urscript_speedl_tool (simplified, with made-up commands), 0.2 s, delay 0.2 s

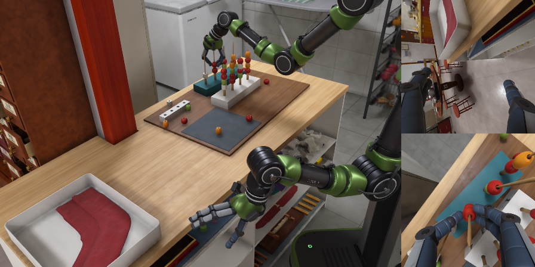R 20 722 1676, 0 98 21, 100 -1 4, 17, tips 0 -16 144, 12 17 145, -12 19 146. L -12 759 657, -78 60 -20, 58 80 15, 126, tips 0 75 145, 12 -74 147, -12 -74 147. Base. Camera 861, -3 56 83, 100 6 0

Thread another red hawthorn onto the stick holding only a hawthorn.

right: speedl(in_tool([-0.001, -0.001, 0.002, 0.00, 0.00, 0.00]), a=5)
right: rq_move(251)
right: set_thumb([0.000, 0.000, 0.000])
right: set_index([0.000, 0.000, 0.000])
right: set_middle([0.000, 0.000, 0.000])
left: speedl(in_tool([0.000, 0.000, 0.000, 0.00, 0.00, 0.00]), a=5)
left: rq_move(0)
left: set_thumb([0.000, 0.000, 0.000])
left: set_index([0.000, 0.000, 0.000])
left: set_middle([0.000, 0.000, 0.000])
set_base([0.000, 0.000, 0.00])
